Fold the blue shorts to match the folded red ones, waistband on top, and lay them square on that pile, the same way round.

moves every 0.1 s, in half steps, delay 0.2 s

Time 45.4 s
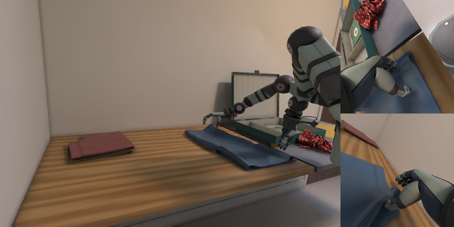C512 R568579540456589491415462536061t513502604i518576605m504575605r490576602e645509494 L633576455457588481444458429060t513497604i518425605m503425605r490424602e605474410

Le459536516
R503498498 L503500498e475528514
R508498501 L509500498e496514511
R512496503 L514498502e509506508
R515498503 L515500503
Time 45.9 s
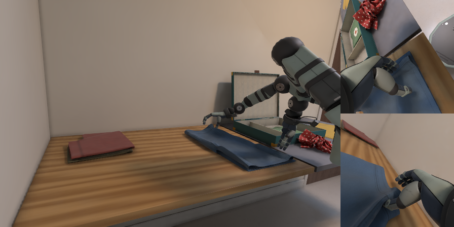C512 R569579541456589491415462536061t513502604i517576605m504575605r490576602e646509494 L634576455457588481444458429060t513497604i518425605m503425605r490424602e598481413

R516500505 L515502503
R518500507 L518500504
R518498507 L518500504
R518498507 L520500503e508512514
R515498506 L518500504e507514515
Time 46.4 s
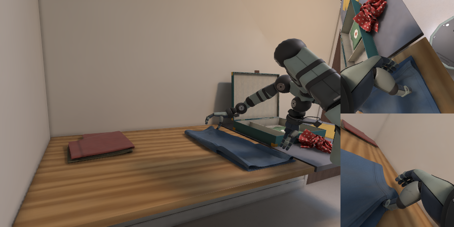C512 R573580543456589491415462536061t513502604i517576605m504575605r490576602e648509496 L639577457457588481444458429060t513497604i518425605m503425605r490424602e602481415

R515500506 L515502503e510510513
R514500505 L514502502e512506509
R511498501 L513500500e510506507
R507498500 L507498500e506504505
Le502504503
